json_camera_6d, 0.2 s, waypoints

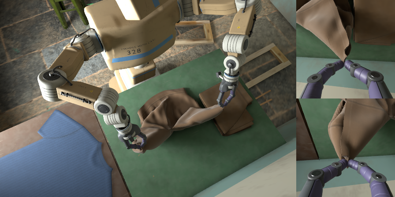R -39 212 889, 34 64 69, 87 -49 3, 0, tips 0 -3 145, 0 12 146. L 366 25 958, 7 76 65, 91 -32 27, 0, tips 0 6 147, 0 -11 148. Base. Camera 1159, 1 -33 -94
{"right": {"position": [-0.039, 0.212, 0.889], "rotation": [-0.356, -0.594, 0.721, 0.871, -0.490, 0.027], "gripper": 0.000, "thumb": [0.000, -0.003, 0.145], "index": [0.000, 0.012, 0.146]}, "left": {"position": [0.366, 0.025, 0.958], "rotation": [-0.418, -0.567, 0.710, 0.905, -0.324, 0.274], "gripper": 0.000, "thumb": [0.000, 0.006, 0.147], "index": [0.000, -0.011, 0.148]}, "base": [0.000, 0.000, 0.000]}

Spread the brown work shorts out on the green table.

{"right": {"position": [-0.033, 0.238, 0.901], "rotation": [-0.341, -0.560, 0.755, 0.873, -0.486, 0.033], "gripper": 0.000, "thumb": [0.000, 0.019, 0.131], "index": [0.000, -0.026, 0.124]}, "left": {"position": [0.372, 0.052, 0.970], "rotation": [-0.412, -0.525, 0.745, 0.905, -0.328, 0.270], "gripper": 0.000, "thumb": [0.000, -0.021, 0.130], "index": [0.000, 0.030, 0.121]}, "base": [0.000, 0.000, 0.000]}
